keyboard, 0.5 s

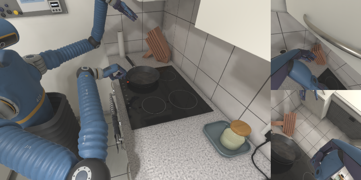R -87 474 691, 58 77 28, 69 -64 34, 0, tips 22 47 90, 16 42 142, 7 34 81, -9 31 71. L -17 203 1038, 74 59 -31, -16 -29 -94, 116, tips 15 27 139, 23 -111 142, 6 -111 142, -11 -111 137. Camera 634, -2 64 77, 100 3 0

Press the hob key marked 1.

R> z89 thumb -7 -64 50 index 4 61 2 middle -3 60 60 ring -4 50 63
